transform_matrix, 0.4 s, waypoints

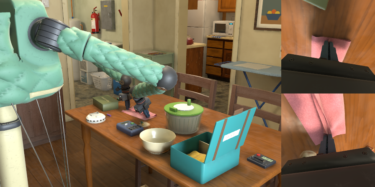R 751 -107 23, 47 0 -88, 88 -1 47, 2. L 747 107 21, 9 0 -100, 100 -1 9, 3. Base. Camera -451 -1499 720, 61 74 -28, 77 -64 -1
right matrix: 0.007 0.884 0.467 0.751 1.000 -0.009 0.001 -0.107 0.005 0.467 -0.884 0.023; gripper: 0.002
left matrix: 0.007 0.996 0.085 0.747 1.000 -0.006 -0.004 0.107 -0.003 0.085 -0.996 0.021; gripper: 0.003
base: 0.000 0.000 0.000

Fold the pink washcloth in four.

right matrix: 0.006 0.881 0.473 0.757 1.000 -0.007 0.000 -0.107 0.003 0.473 -0.881 0.027; gripper: 0.034
left matrix: 0.007 0.996 0.083 0.741 1.000 -0.007 0.000 0.108 0.001 0.083 -0.997 0.022; gripper: 0.034
